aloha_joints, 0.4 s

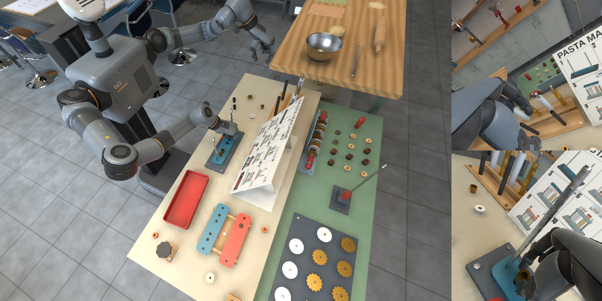R joints 79 40 -94 113 38 -54 89, 516 91 57, -6 11 -99, 92 40 -1, 6, tips 17 31 123, 25 61 125, 6 45 64, -14 43 57. L joints 38 71 -8 119 60 -101 51, 561 338 327, 0 0 -100, -97 -26 0, 19, tips 17 -21 123, 26 -71 125, 6 -44 75, -13 -40 67. Torso joints 610. Base. Camera 799 -430 857, -27 46 -85, 89 44 -5
[0.670, 1.233, -0.131, 2.068, 1.049, -1.761, 0.888, 0.20, 0.017, -0.021, 0.123, 0.026, -0.071, 0.125, 0.006, -0.044, 0.075, -0.013, -0.040, 0.067, 1.379, 0.704, -1.647, 1.965, 0.668, -0.938, 1.545, 0.06, 0.017, 0.031, 0.123, 0.025, 0.061, 0.125, 0.006, 0.045, 0.064, -0.014, 0.043, 0.057, 0.610, 0.000, 0.000, 0.000]

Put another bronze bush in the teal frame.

[0.670, 1.232, -0.130, 2.069, 1.049, -1.761, 0.888, 0.20, 0.017, -0.021, 0.123, 0.026, -0.071, 0.125, 0.006, -0.044, 0.075, -0.013, -0.040, 0.066, 1.364, 0.697, -1.648, 1.955, 0.641, -0.938, 1.561, 0.00, 0.019, 0.038, 0.122, 0.024, 0.054, 0.123, 0.006, 0.045, 0.064, -0.013, 0.042, 0.057, 0.610, 0.000, 0.000, 0.000]
